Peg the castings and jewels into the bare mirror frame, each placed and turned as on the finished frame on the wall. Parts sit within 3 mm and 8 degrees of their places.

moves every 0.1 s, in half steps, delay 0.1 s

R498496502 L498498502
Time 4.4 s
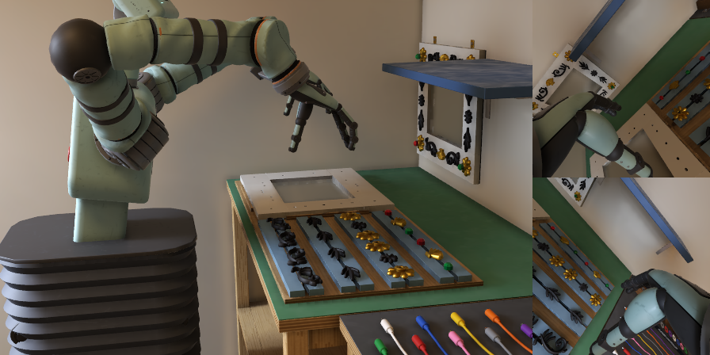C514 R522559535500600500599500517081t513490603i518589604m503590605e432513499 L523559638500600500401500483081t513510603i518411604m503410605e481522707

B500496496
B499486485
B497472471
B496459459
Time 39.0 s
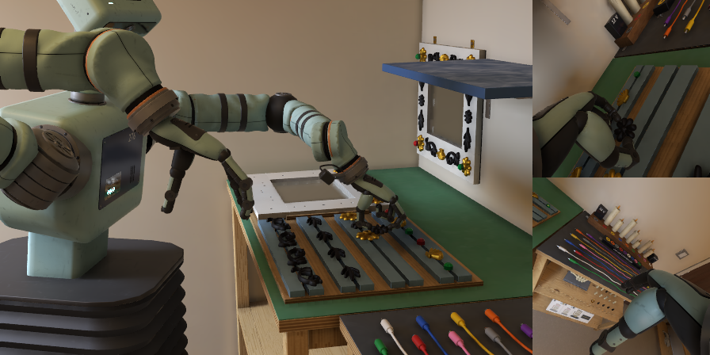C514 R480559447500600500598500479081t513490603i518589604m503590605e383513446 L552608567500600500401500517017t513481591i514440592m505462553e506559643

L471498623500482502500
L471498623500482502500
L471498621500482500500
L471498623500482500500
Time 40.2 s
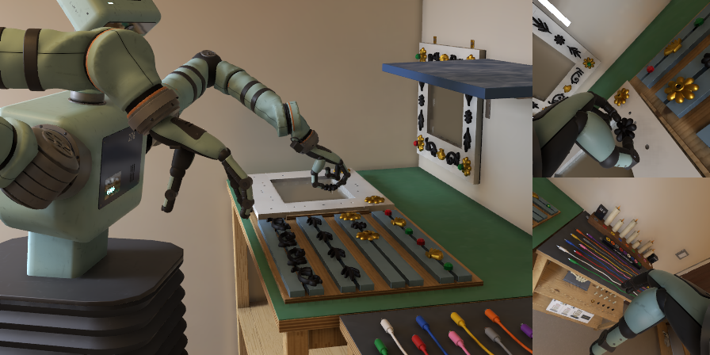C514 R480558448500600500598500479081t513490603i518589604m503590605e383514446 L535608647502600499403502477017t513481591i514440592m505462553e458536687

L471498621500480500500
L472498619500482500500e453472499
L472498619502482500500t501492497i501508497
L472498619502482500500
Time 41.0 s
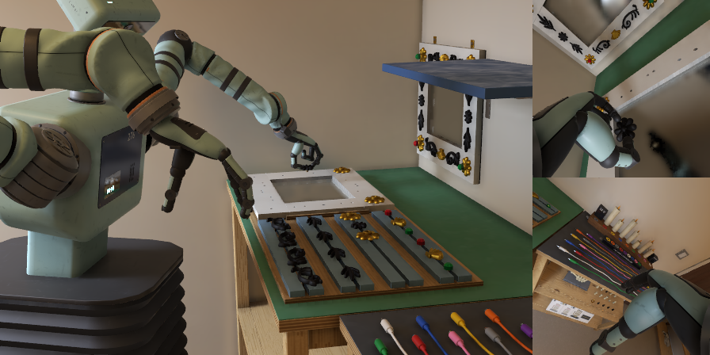C514 R480558448500600500598500479081t513490603i518589604m503590605e384513446 L524608700503600499413502451017t514481591i514440592m505462553e441523686

L477516595500486500500
L484526560500492500500
L493530523502496500500
L497518505
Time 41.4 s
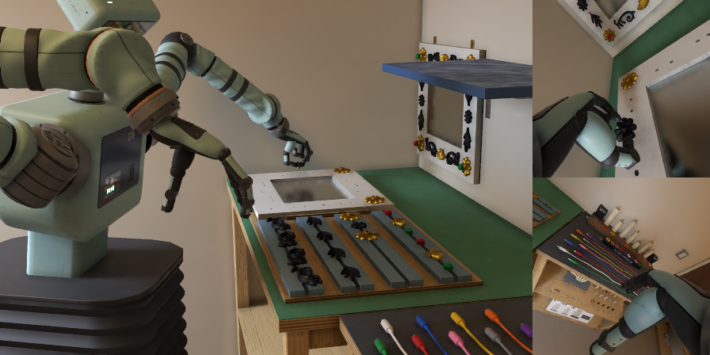C514 R480558448500600500598500479081t513490603i518589604m503590605e384513446 L519613721503600499418502442017t514481591i514440592m505462553e444526687

hold
hold
hold
hold
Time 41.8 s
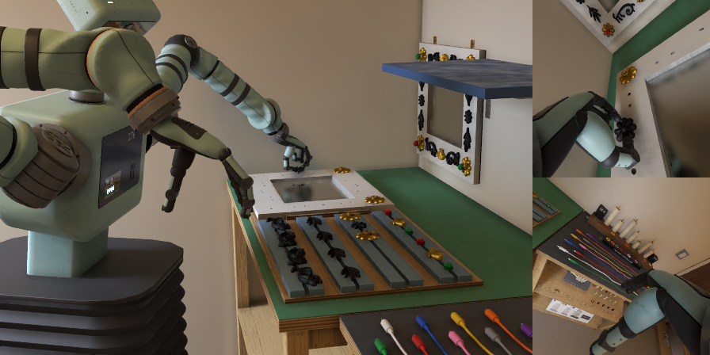C514 R480558448500600500598500479081t513490603i518589604m503590605e384513446 L519615721502600500419502442017t514481591i514440592m505462553e444526687

hold
L500496498
L501496496
hold
hold
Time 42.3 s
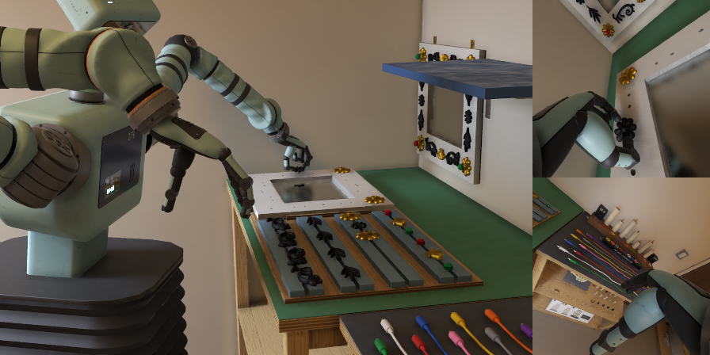C514 R480558448500600500598500479081t513490603i518589604m503590605e384513446 L520615721502600500419502442017t514481591i514440592m505462553e445526687

hold
L498500502496504499500
L498502502492508498500
L500504502494506499500
L500504500
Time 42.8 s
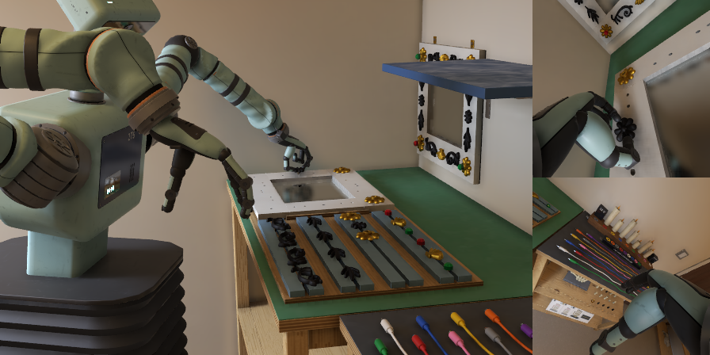C514 R480558448500600500598500479081t513490603i518589604m503590605e384513446 L520615721503600496417500445017t514481591i514440592m505462553e445527687

L498502500
hold
hold
hold
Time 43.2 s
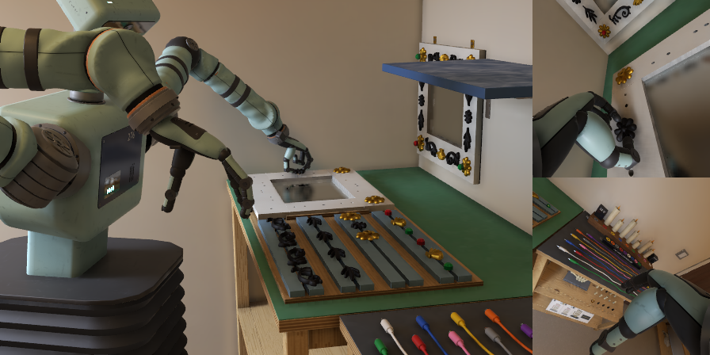C514 R480558448500600500598500479081t513490603i518589604m503590605e384513446 L520616721503600496416500445017t514481591i514440591m505462553e445528688

L498502500
L498508500t500494498i501506498
Lt500498499i500502499
Lt500501500i500499500
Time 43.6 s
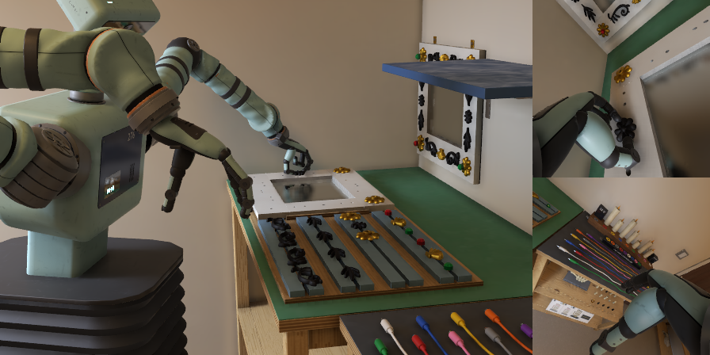C514 R480558448500600500598500479081t513490603i518589604m503590605e384513446 L520618721503600496416500445017t514481591i514440591m505462553e446528688

Lt500502500
Lt500503500i500498500
Lt500504500i500496500m500500501
Lt499505500i499494500m500501504
Lm500501506
Lm500501506
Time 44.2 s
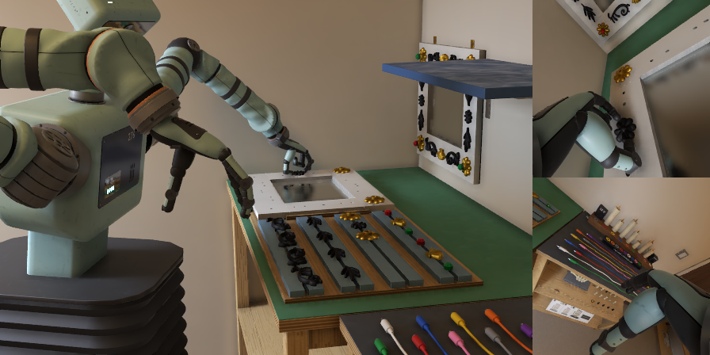C514 R480558448500600500598500479081t513490603i518589604m503590605e384513446 L520618721503600496416500445024t514486590i514436591m505463554e446528688

Lm500500505
hold
Lm500500502
hold
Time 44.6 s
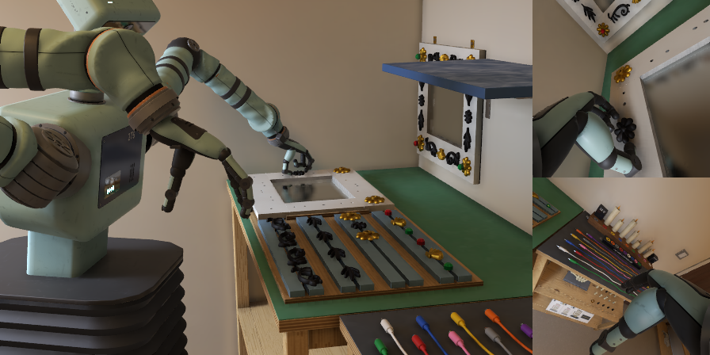C514 R480558448500600500598500479081t513490603i518589604m503590605e384513446 L520618721503600496416500445027t513488591i513434591m505464561e446528688

Lm500500501
hold
L498494500
L498480500
L499464494500502500500t500497500i500502500
L505456464502508500500t500498500
L513456433502514500500
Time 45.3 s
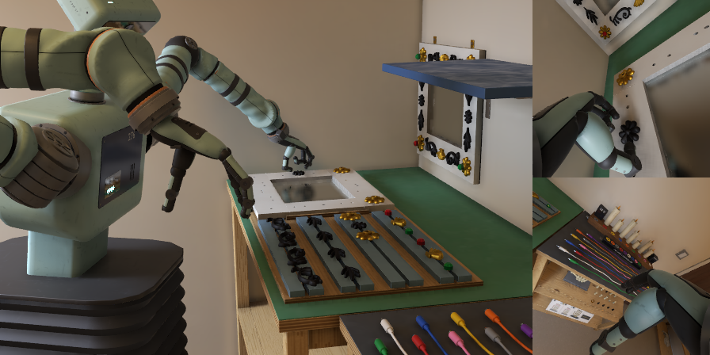C514 R480558448500600500598500479081t513490603i518589604m503590605e384513446 L520613719503600496416500446025t513487591i513434591m505464562e443525687

L521470408500518500500t500499500i500502500
L526486393500522500500t501496499i501505499m500500498e496498499
L527496387500522500500t501500500i500501500m500499500
L527498387500522500500i500499500m500500501
